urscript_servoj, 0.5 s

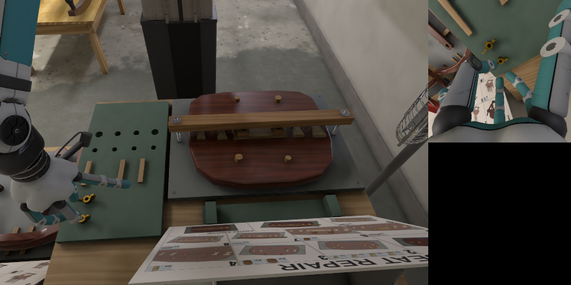R joints 18 71 59 0 49 -19, 710 -205 922, 0 0 -100, 100 3 0, 25, tips 0 -20 146, 111 -36 131, 11 16 146, -12 17 146, -113 -36 129. Torso joints 867. Base. Camera 958 70 1435, -61 4 -79, 6 100 1
servoj([0.3065, 1.2476, 1.0339, -0.0006, 0.8563, -0.3341])
rq_move(215)
set_thumb([0.000, -0.020, 0.146])
set_index([0.111, -0.036, 0.131])
set_middle([0.011, 0.016, 0.146])
set_ring([-0.012, 0.017, 0.146])
set_little([-0.113, -0.036, 0.129])
set_torso([0.867])
set_base([0.000, 0.000, 0.0000])

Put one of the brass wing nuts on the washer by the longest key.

servoj([0.3059, 1.2998, 0.9929, -0.0051, 0.8431, -0.3238])
set_index([0.114, -0.037, 0.128])
set_middle([0.012, 0.016, 0.147])
set_ring([-0.012, 0.017, 0.147])
set_base([0.000, 0.000, 0.0002])
